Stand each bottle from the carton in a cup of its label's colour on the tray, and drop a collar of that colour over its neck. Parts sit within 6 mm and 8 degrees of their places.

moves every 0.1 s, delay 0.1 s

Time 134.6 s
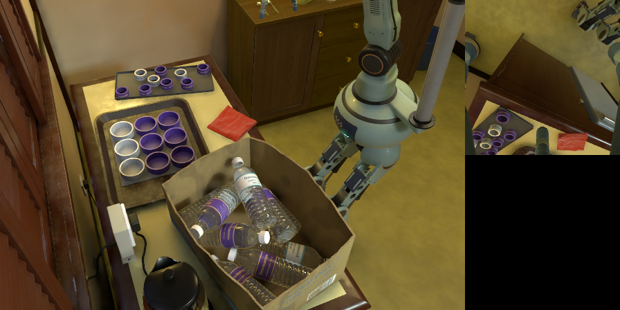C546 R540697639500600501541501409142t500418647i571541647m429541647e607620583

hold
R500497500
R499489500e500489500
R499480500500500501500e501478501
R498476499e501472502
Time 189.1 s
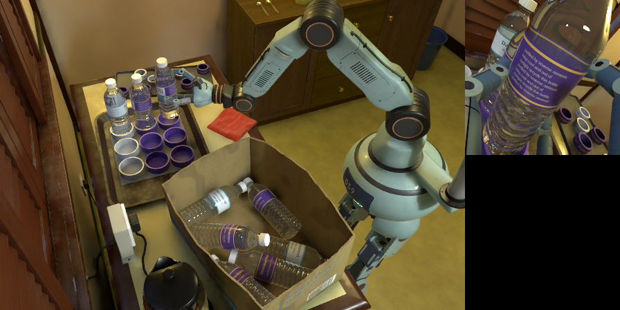C546 R449709525401501515515498599076t500456652i541524648m461527647e558636500

hold
R496508508499500502500
R492517515498500503500
R493523514498500502500i497498499m499494499
R497523507499500502500i495497497m499491497
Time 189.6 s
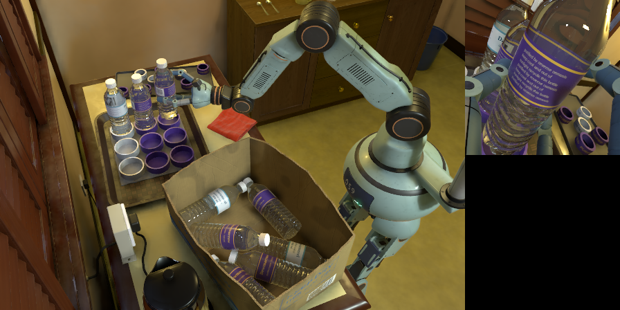C546 R447713529401499515515500599076t500456652i541524648m461527647e555640503

R500521502i495495497m498487497
R501518500i497487497m501482497
R500510500i498481498m507478497
Ri497480499m511476497
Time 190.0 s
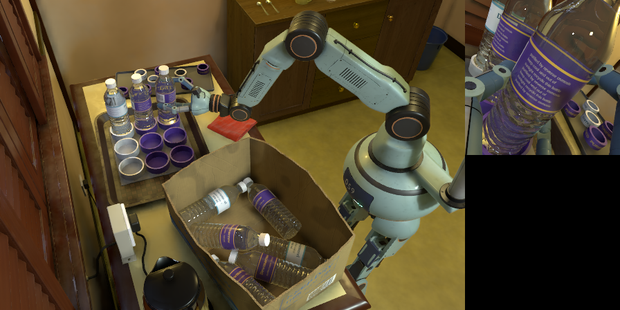C546 R446722530401498515515501599077t500459652i537530645m456527646e550648505

hold
hold
R500500500t500517498i501497501m502499501
Rt500506500i500499500m501500500
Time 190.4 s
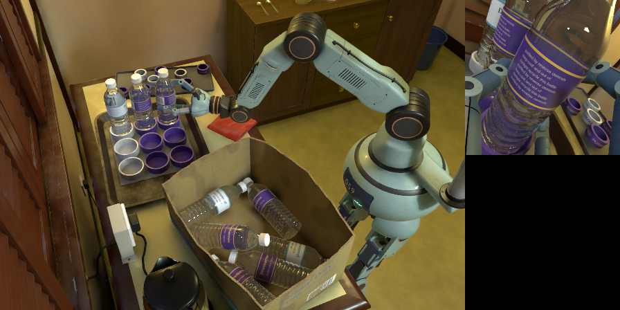C546 R446723531401498515515501599076t500456652i538525646m458524646e549648505

R500499501t500499500i501501500m499501500
R501499502t500496499i503500499m497499499
R501498502t500495498i505501499m495500499
R501498502t500483494i517506500m485506500
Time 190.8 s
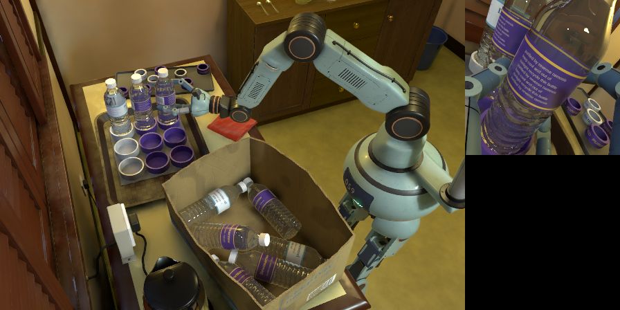C546 R446723531401498515515501599081t500453652i539528646m457527646e549648506

R500498502t500477492i521509501m477512500
R500498502t500482493i515505501m484509501
R500498501t500497498i504500500m496503500
R501498501t500506502i496496500m506497500
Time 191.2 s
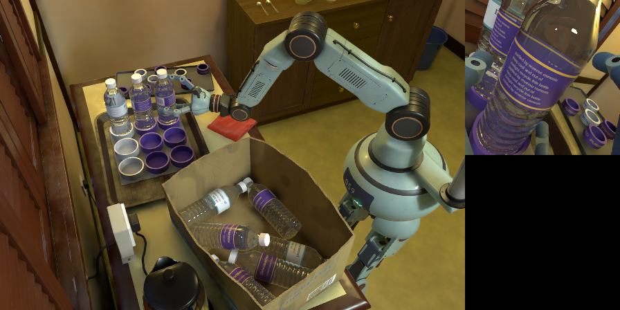C546 R447722532401498515515501599117t500435646i556534647m440534647e550648506

Rt500508503i494496500m509495500
Rm509495500
hold
Rt500501500i499499500
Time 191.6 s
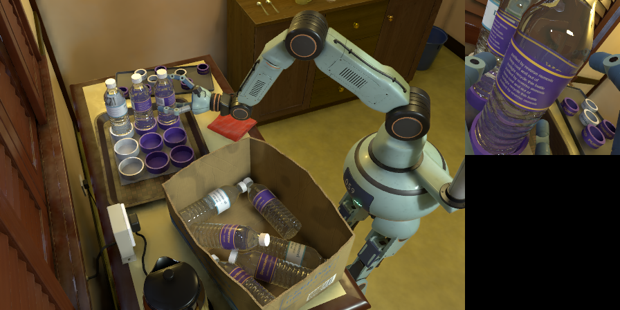C546 R447722532401498515515501599108t500439647i553531647m445532647e550647506

hold
hold
hold
R514491497499499497500t500499500i501500500m499501500
R528481493498499494500
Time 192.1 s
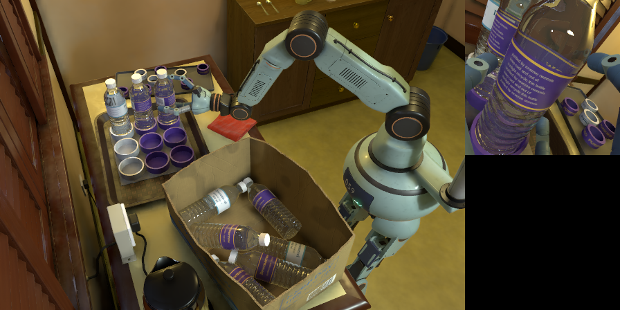C546 R447722532401498515515501599104t500440647i552530647m448530647e550647506

R532474484494499490500
R528472474491499487500
R523471465489499486500
R518473460488498486500
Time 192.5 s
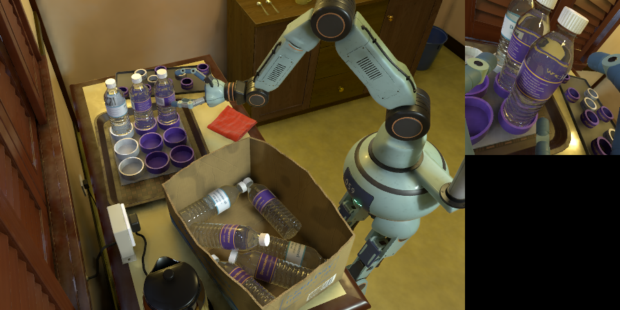C546 R459712525402512513514507599106t500439647i553530647m447531647e564630500

R516474457488498486500
R515475456489499486500
R516475454489499487500
R515477455489499488500
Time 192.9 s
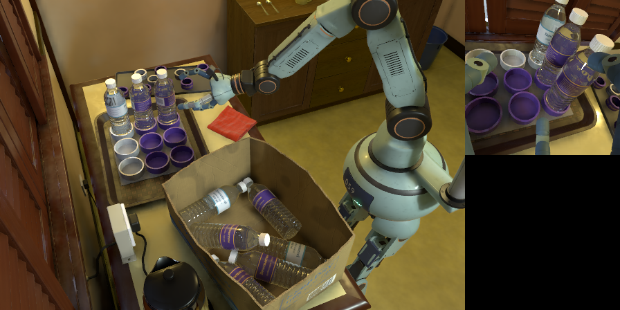C546 R466701507406534507515521597106t500439647i553530647m447531647e583615489

R515478454490499488500
R516479454490500488500
R518479454490500489500
R518481454491500489500
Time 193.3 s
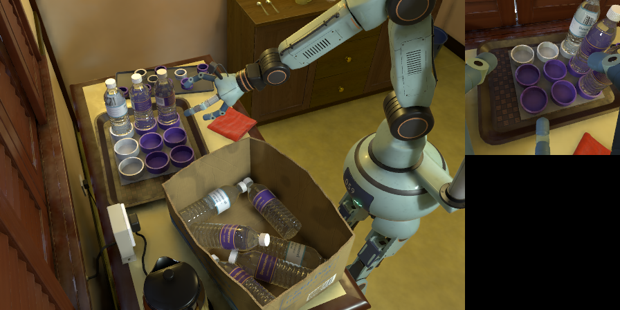C546 R475690484415553499520534592106t500439647i553530647m447531647e599608483

R519481453492501489500
R519483453492501490500
R520485453493501491500
R521486453493501490500
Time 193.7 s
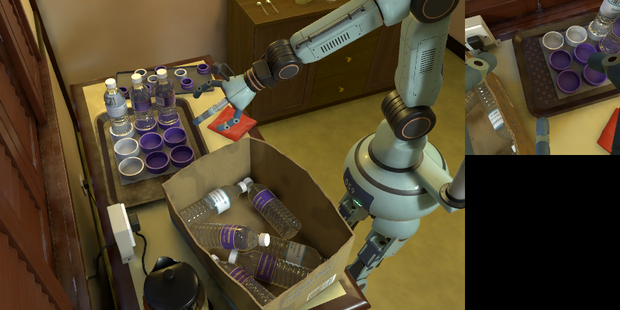C546 R484682465424564494527541587106t500439647i553530647m447531647e609605481

R522486452492502490500
R522488454492502491500
R523489454493501491500
R524489455493501491500
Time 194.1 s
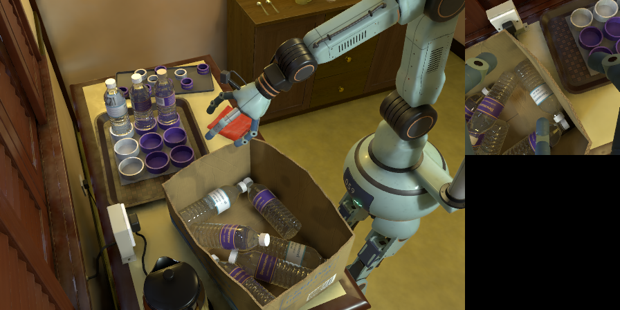C546 R492677447432573490535545582106t500439647i553530647m447531647e614605480

R524489455493502491500
R521491461494502492500
R512495476496501494500
R504499492
